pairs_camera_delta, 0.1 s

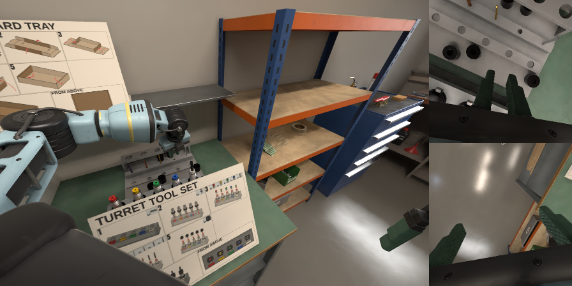R 361 194 246, -1 81 58, -87 -30 40, 110. L -178 46 669, -24 59 77, 77 -37 52, 19. Base. Camera 604, 0 -81 -58

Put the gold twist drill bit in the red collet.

R: position x=+0 y=+0 z=+0 | L: position x=-39 y=+7 z=+42 rotation rx=+5.5 ry=-5.6 rz=+0.9 | base forward=+0 left=+0 turn_left=+0.0
